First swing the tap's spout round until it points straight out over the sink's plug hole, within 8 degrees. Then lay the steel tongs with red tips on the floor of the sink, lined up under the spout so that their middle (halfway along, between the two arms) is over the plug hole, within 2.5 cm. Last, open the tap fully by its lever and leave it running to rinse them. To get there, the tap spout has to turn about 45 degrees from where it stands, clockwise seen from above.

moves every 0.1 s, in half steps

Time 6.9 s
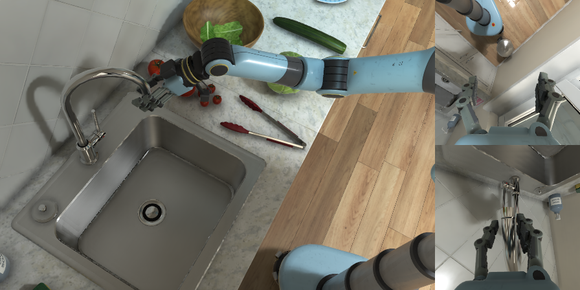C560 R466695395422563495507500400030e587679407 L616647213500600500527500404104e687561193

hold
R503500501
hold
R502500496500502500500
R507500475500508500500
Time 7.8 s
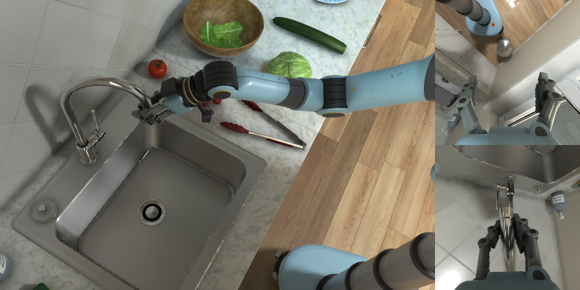C560 R468695382423563505493500400018e586685393 L615647213500600500527500404104e687561193

R494500425500522500500
R487500426500522500500
R482500429500522500500
R479498436500518500500 L500500500
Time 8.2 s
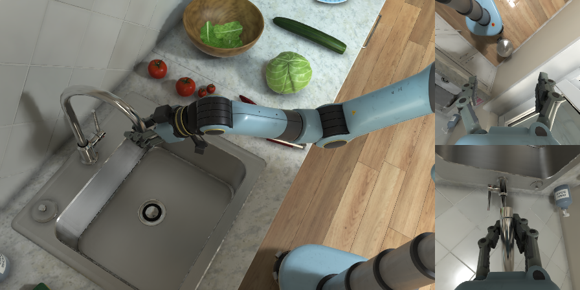C560 R465695367424563518477500403018e581686372 L616647213500600500527500404104e687561193

R480498445502516499500
R490498467
R499498487
hold
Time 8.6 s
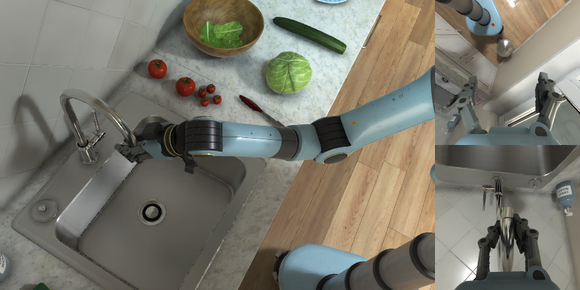C560 R461695359426562524469501405018e578683362 L615648213500600500527500404104e687561193

hold
R509498495499500498540
R515498494499500498540
R531494486500500500540
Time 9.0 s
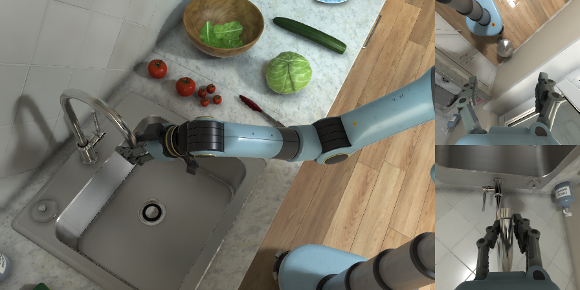C560 R463695358426563524470500405031e579684362 L615647213500600500527500404104e687561193

R550496483500500500540
R575502489499502498540
R592508500499502498540
R594518519498504497531
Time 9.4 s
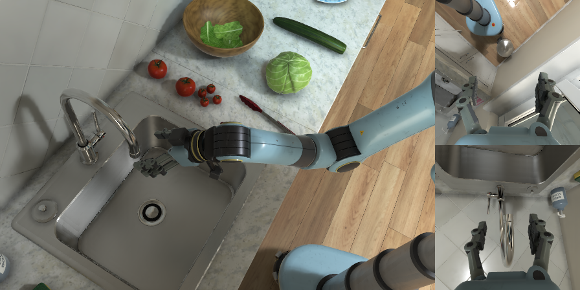C560 R478695356426563524469500405087e590692361 L615647213500600500527500404104e687561193

R590528540499506494500
R587532551499506494500
R584534553499506494500
R584534553499506494500
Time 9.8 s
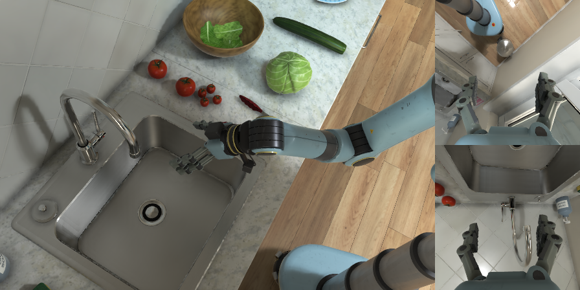C560 R495700364429566525466499406103e604701372 L615647213500600500527500404104e687561193

R587532554499506494500
R587532554499506494500
R584534553499506494500
R584534553498506492500
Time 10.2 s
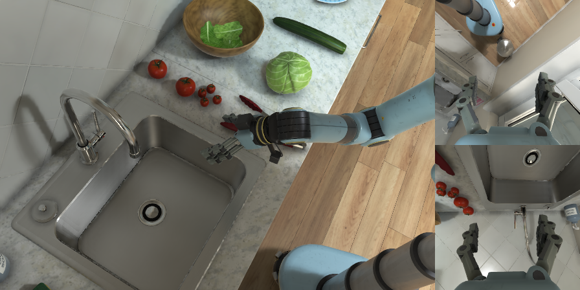C560 R516708377433569527462500408103e620703389 L616647213500600500527500404104e687561193

R586534552496506493500
R586534552496506493500
R587534554498506492500
R587532554498506492500
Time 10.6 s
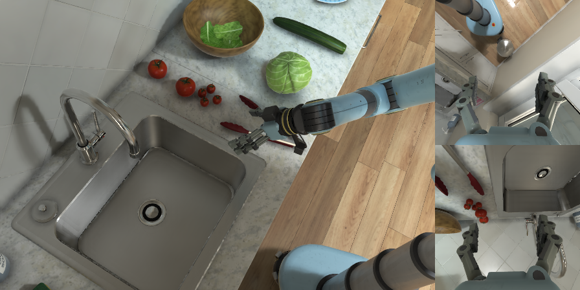C560 R535715388438573528458499409103e635695412 L616647213500600500527500404104e687561193

R586532552498506492500
R586534552498506492500
R586536552497506490500
R585538550497506490500
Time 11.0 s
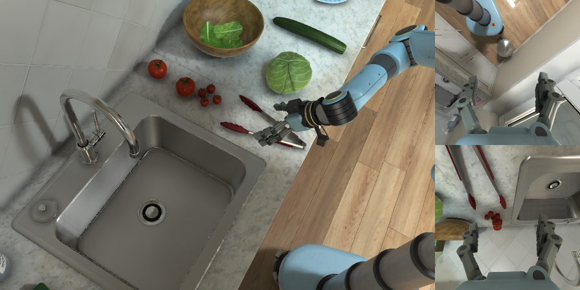C560 R553722400442576530454500411103e643672438 L616647213499600500527500404104e687561193

R578540547498506492500
R556544532497504495500
R531542517
R514526508
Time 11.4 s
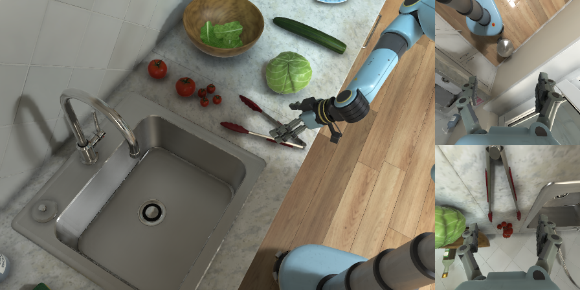C560 R565731407446578530451499413103e645658446 L615647213500600500527500404104e687561193

hold
hold
hold
R488516511499500498496
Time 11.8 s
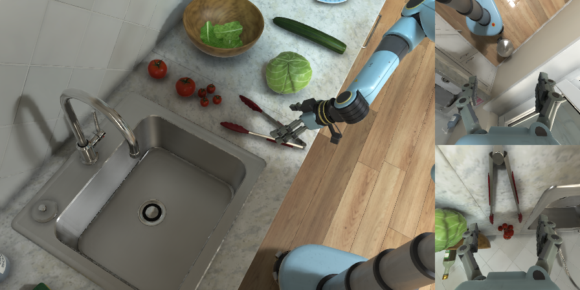C560 R566732407446578530451500413103e646659446 L615647213499600500527500404104e687561193

R481534523
R480546525
R485548518
R493546508501500502500
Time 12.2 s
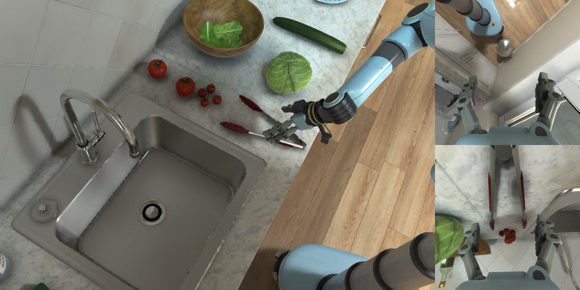C560 R562741412447579530451500413100e650666441 L615647214499600500527500404104e687561193

R498538501
R502522499
R500506500
R500500500
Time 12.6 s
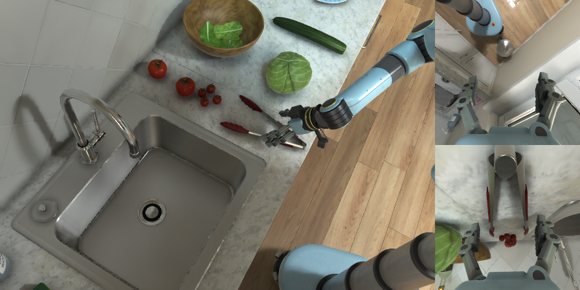C560 R562747412446579530451500413099e654672436 L616647213499600500527500404104e687561193

hold
R500500500500500500460
R500500500500500500460
R500498500500500500460
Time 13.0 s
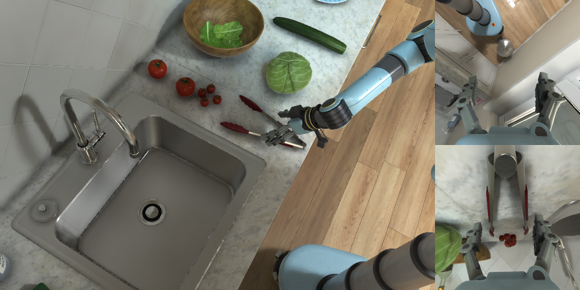C560 R562747412446579530451500413094e654672436 L616647213499600500527500404104e687561193

R500498500500500500460
R500500500500500500460
R500502500500500500490
R500502500500500500490
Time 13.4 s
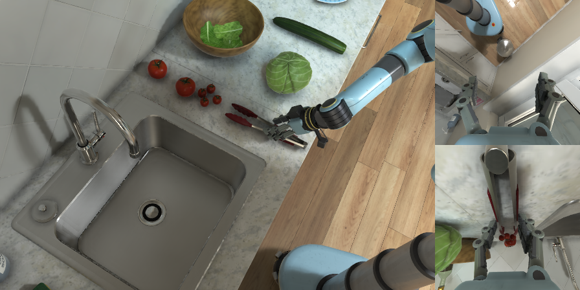C560 R562747412446579530451500413042e654672436 L616647213499600500527500404104e687561193

R500500500500500500490
R500500500500502500490
R500500500500502500490
R500498500500500500490
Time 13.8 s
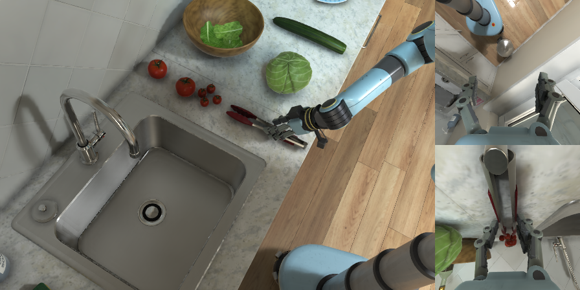C560 R562747412446579531450500413037e654673435 L616647213499600500527500404104e687561193

R500498500500500500490
R500500500500500500490
R500500500500500500490
R500500500500500500490
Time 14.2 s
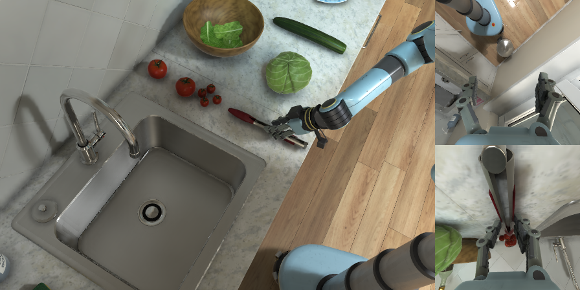C560 R562747412446579531450500413026e654673436 L615647213499600500527500404104e687561193

R502498499500500500490
R502498499500500500490
R500498500500500500490
R500494500
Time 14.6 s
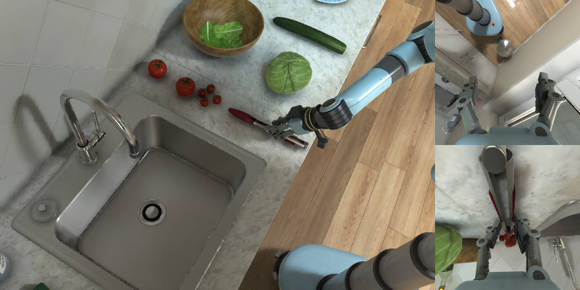C560 R562747412446579531450500413026e654673436 L615647213499600500527500404104e687561193

R498470501
R496444498500498500500
R476432486500488500500
R452436473500480500500
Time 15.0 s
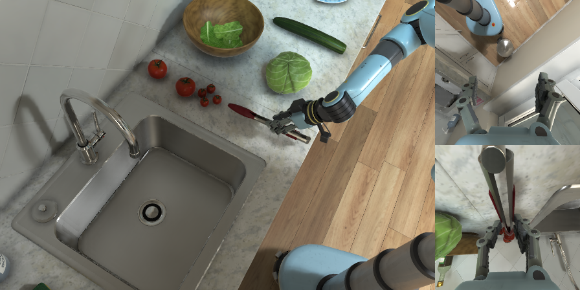C560 R560737411445579528454500411026e645661444 L616647214499600500527500404104e687561193

R429458460502472499500
R412482452501466502500
R405496448499462503500
R408498449499462503500
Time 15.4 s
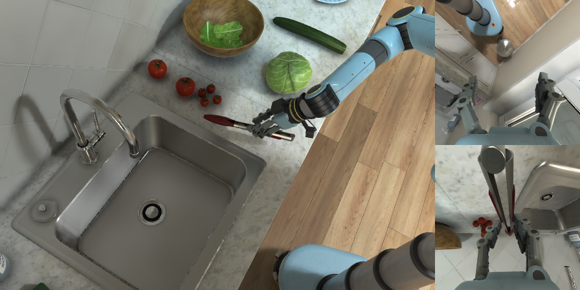C560 R542732401441579515476500403026e638670440 L616647213499600500527500404104e687561193

R408498449501462502500
R408500449501462502500
R410500448499462503500
R413500449500462504500
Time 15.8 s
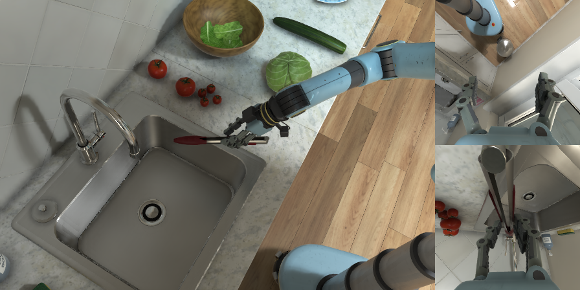C560 R522732390440580497504500400025e629685426 L615647213499600500527500404104e687561193

R412498452500462504500
R412500452501462502500
R412500452501462502500
R412500452501462502500
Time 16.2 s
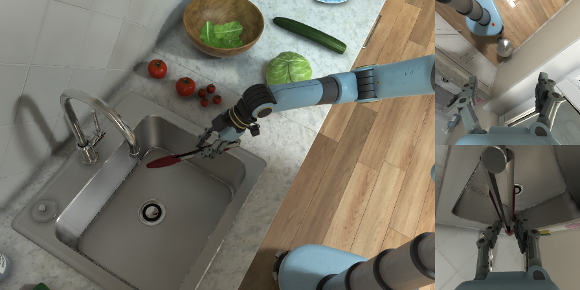C560 R503733379442579480533500406025e613692411 L615647213499600500527500404104e687561193

R411500450501462502500
R411502450501464502500
R411508450501466502500
R415516452500468500500
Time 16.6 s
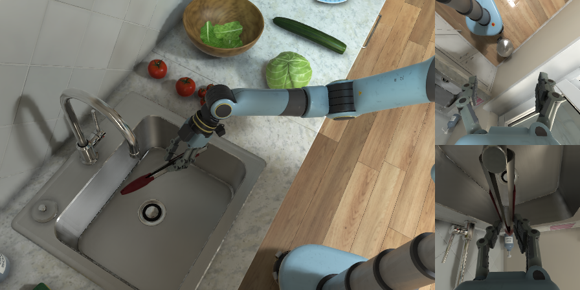C560 R484734369450579464558500419025e591689395 L615647213499600500527500404104e687561193

R433536460500476500500
R454554469501486502500
R475560480
R487554489
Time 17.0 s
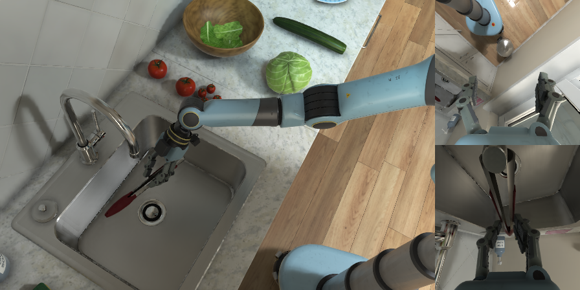C560 R472744361455578457568499427025e575679383 L615647213499600500527500404104e687561193

R495534496
R501512497502500499500
hold
R503500501
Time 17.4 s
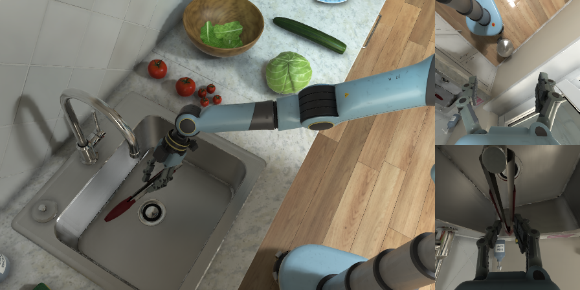C560 R472748360455579458568500427025e572676380 L615647213500600500527500404104e687561193

hold
R501506502e501508502 L500506500e500506500
R500518500e500520500 L500518500e500518500
R502532499e501534502 L502530499e500532500
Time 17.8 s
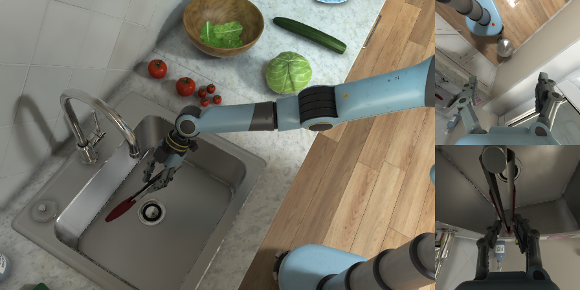C560 R472750361455579458568500427025e572678380 L615649213499600500527500404104e687563193

R502540499e500540500 L502540499e501542497
R500550500e494536497 L501550502e497548490
R500548500e494536497 L501550502e496548493
R500542500e500542500 L500544500e498544497
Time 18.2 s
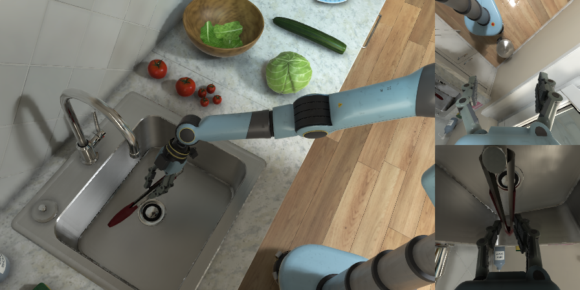C560 R472761360455579458568500427025e571686380 L615660213499600500527500404104e686573192

R501540502e501544502 L502540499e500542500
R501540502e501544502 L503538501e502542499
R500540500e501544502 L501540502e502542499
R500540500e503546501 L500540500e499542498
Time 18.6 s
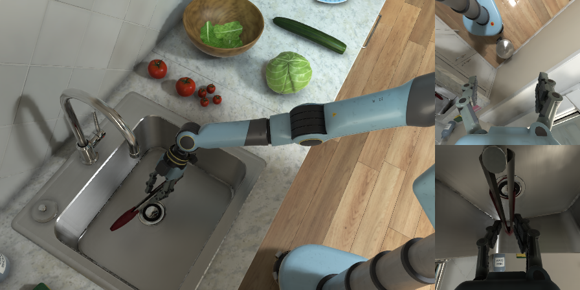C560 R472770361455579458568500427025e571695380 L615669214499600500527500404104e686582191

R500538500e504546502 L500540500e501544497
R501540502e501546502 L502540499e501544497
R501540502e501546502 L502540499e501544497
R500540500e503546501 L500540500e501544497
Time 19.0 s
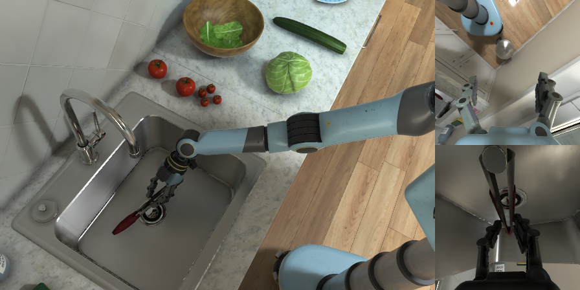C560 R472779361455579458568500427025e572705380 L615678213499600500527500404104e686592190

R500538500e504548502 L501540502e501544497
R502534499e506550503 L503536501e503542501
R502526499e508552507 L502526499e506536506
R500512500e506536506 L502514499e504522507
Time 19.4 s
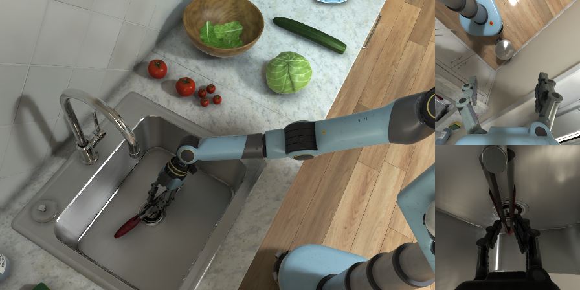C560 R472786361455579458568500427025e573716381 L615685213500600500527500404104e687601191

hold
hold
hold
hold
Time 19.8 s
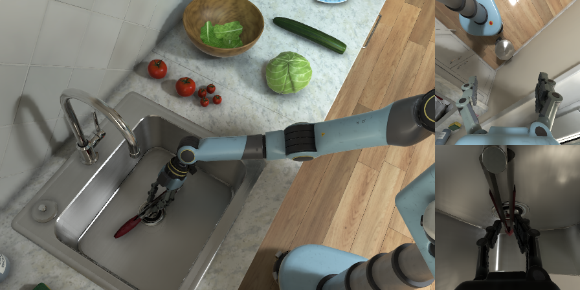C560 R472787361455579458568500427025e573717381 L615686213500600500527500404104e687602191

hold
R500502500 L501500502
R501506497
R501508497
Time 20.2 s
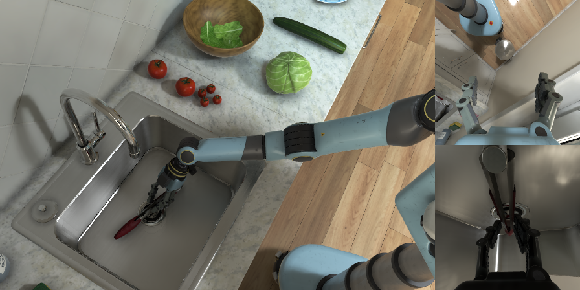C560 R472788360455579458568500427025e573717381 L615686214500600500527500404104e687602191

R501510497
R499510498
R501510497
R499508498499500503500
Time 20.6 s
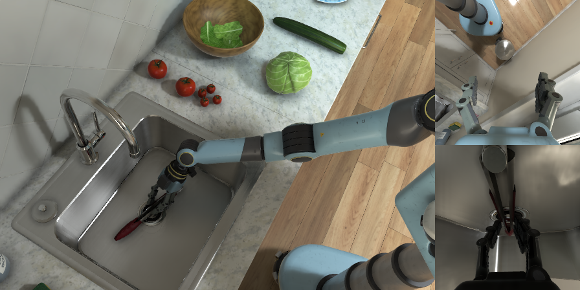C560 R472790360455579458568500427025e571715380 L615686213499600500527500404104e687602191

R500510500
R500498500500500500500
hold
hold
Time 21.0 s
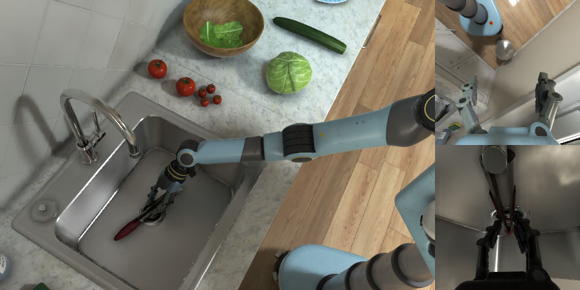C560 R472790360455579458568500427025e572716380 L615686213500600500527500404104e687602191

hold
hold
hold
R500500500500500500540
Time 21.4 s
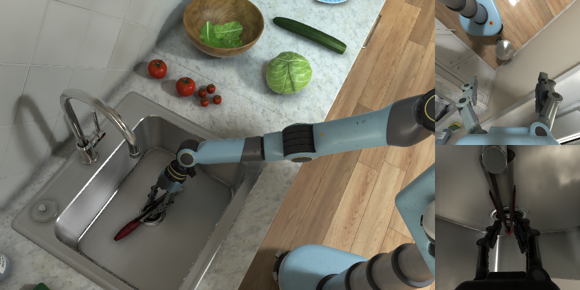C560 R472790360455579458568500427027e572716379 L615686213499600500527500404104e687602191

R501500502500500500540
R502500499500500500540
R502500499500500500540
R502500499500500500536
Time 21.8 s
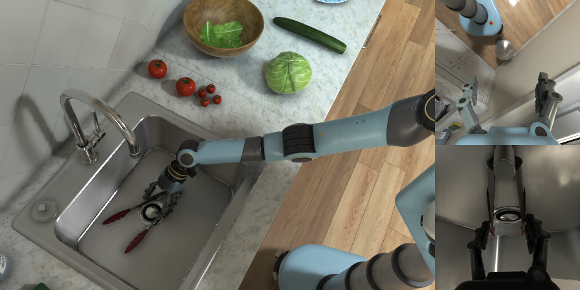C560 R472790360455579458568500427069e572716379 L615686213500600500527500404104e687602191

hold
hold
hold
R501492502
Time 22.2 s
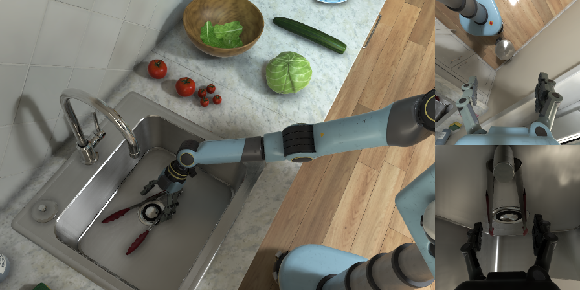C560 R472790360455579458568500427092e572716379 L615686213499600500527500404104e687602191

R503466505
R505438509498502501500
R500416516498508501500
R491404524497514502500
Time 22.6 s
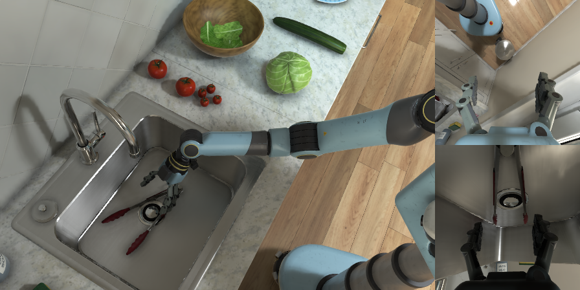C560 R472775363452578460565500424092e577720385 L616686214500600500527500404104e687602191

R480400530496520505500
R473402537495526507500
R469404539495530507500
R466406541495534507500
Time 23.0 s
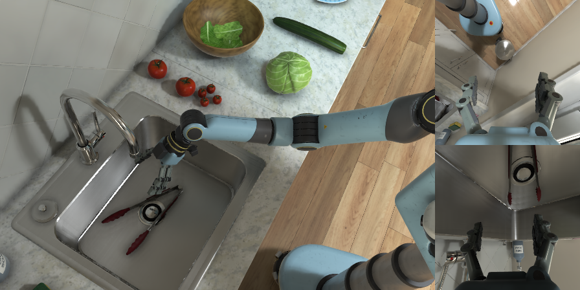C560 R465754370441574469548501412092e578720391 L615686214500600500527500404104e687602191

R467414540496534509500
R469422539497534511500
R468428537498534513500
R469434534498536513500
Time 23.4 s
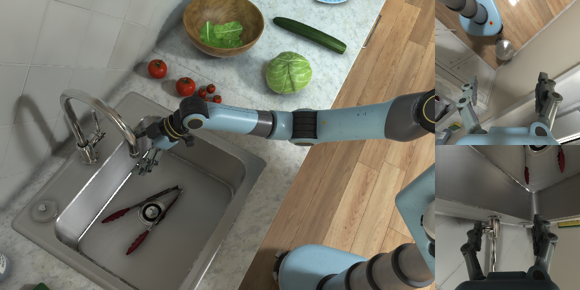C560 R458738379429569484523502403092e576717393 L615686214500600500527500404104e687602191

R472438535498536513500
R472440535498534513500
R472440535499534514500
R473440534499536514500
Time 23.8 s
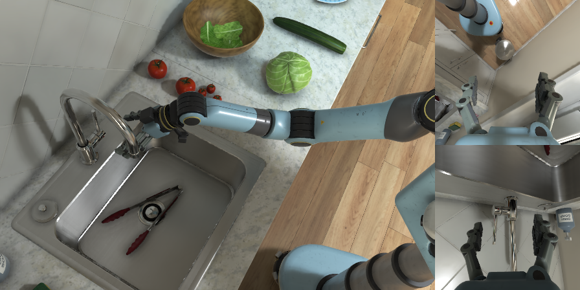C560 R452725387421561503497501400092e573714391 L615686214499600500527500404104e687602191

R473438534500536512500
R471438533499532510500
R473442525500522507500
R479452515500512504500
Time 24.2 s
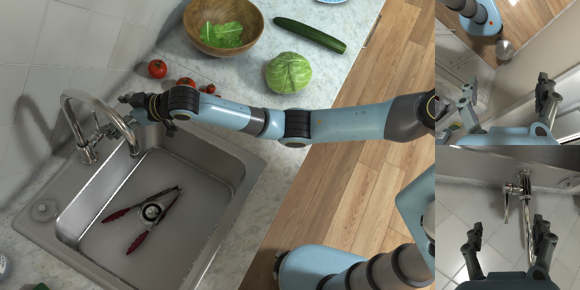C560 R446712393420556518477500403092e567708386 L615686213499600500527500404104e687602191

R487474505
R496492500
hold
hold
R483512507500500500460
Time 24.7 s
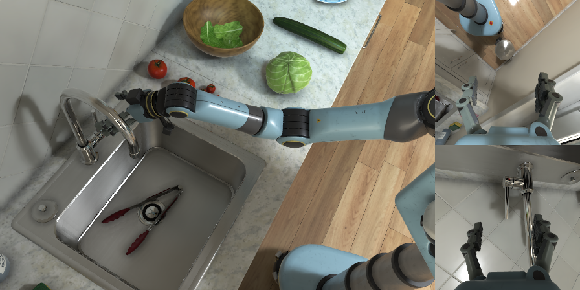C560 R445710393420556519476500403092e565706385 L615686213499600500527500404104e687602191

R463524512500500500460
R452532514500500500460
R451534512501500502460
R456530512
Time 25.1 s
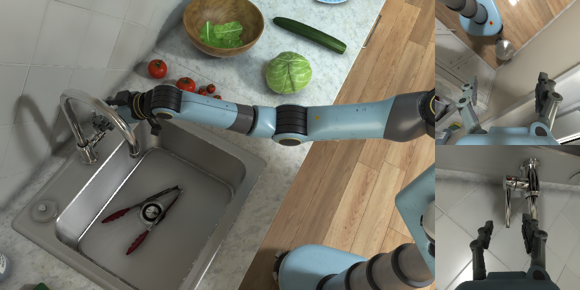C560 R435717396419556520476500403050e560697382 L615686214499600500527500404104e687602191

R462524510500500500500
R480512505
R496502500
hold
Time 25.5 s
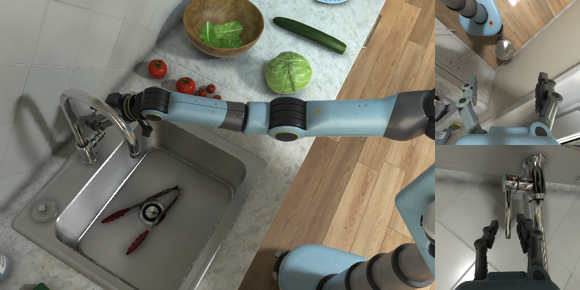C560 R430720397420556520476500403038e556688379 L615686213499600500527500404104e687602191

hold
R500500500500500500470
hold
hold
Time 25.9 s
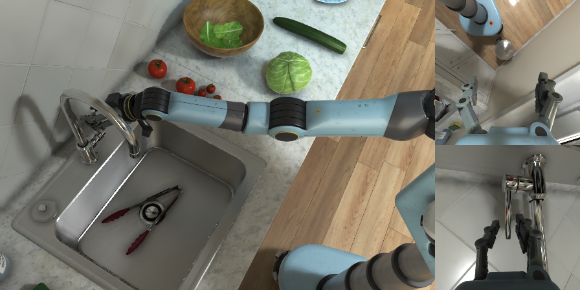C560 R430721397420556520476500403034e556688379 L615686213499600500527500404104e687602191

hold
hold
hold
R505498504
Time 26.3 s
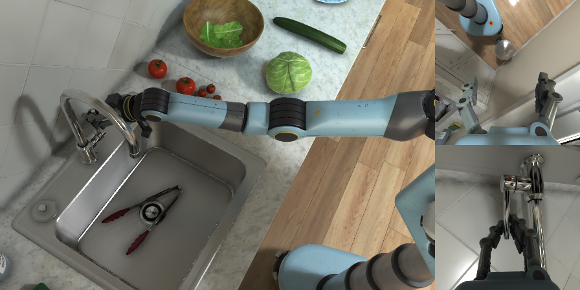C560 R430721396419556519476499403010e556688379 L615686213500600500527500404104e687602191

R513500499506500503497
R524500493512502505500
R531502489515502505505
R534506487514502504500
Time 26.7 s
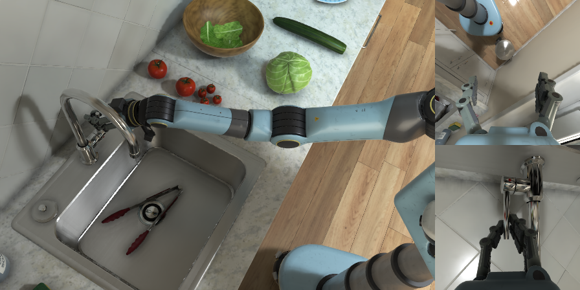C560 R432721395417550523476503403009e560698380 L615686213500600500527500404104e687602191

R535508489514504501500
R534512492514506501500
R533514493514506504500
R533516493512508505500
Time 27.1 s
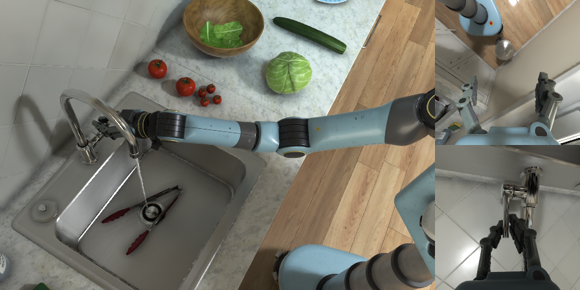C560 R437722392416545529473510404008e565708378 L615686213500600500527500404104e687602191

R531518494511508503500
R529516497511508503500
R521512500507506500500
hold
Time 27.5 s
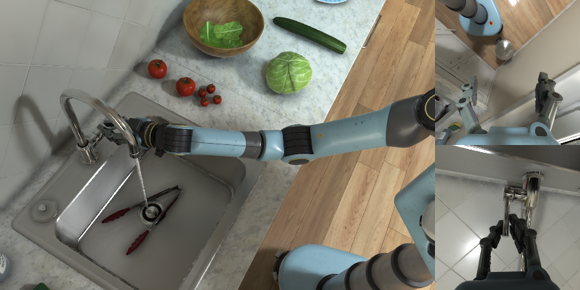C560 R441724390414537535468514406009e569713376 L615686213500600500527500404104e687601191

R517512502
hold
hold
R535502501501504495540
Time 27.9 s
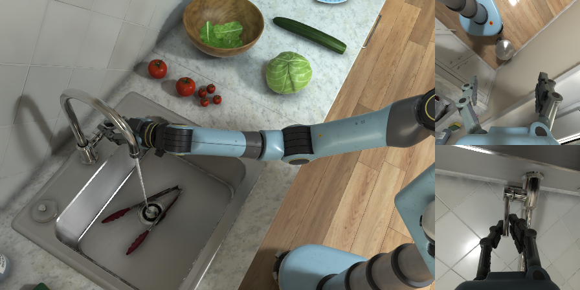C560 R441724390414537535468514406009e569713376 L615686213500600500527500404104e687602191

R555490498500502493540
R570472497499500494540
R565464501494496494537
R568468505489490488500
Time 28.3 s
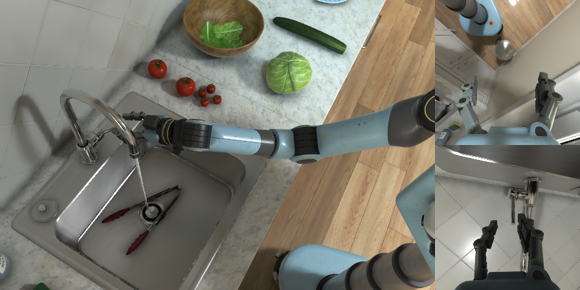C560 R454719390415541534469514406049e577720382 L616686213499600500527500404104e687602191

R574466508483484487500
R580464511482482485500
R580466514482482485500
R565472509486486487500
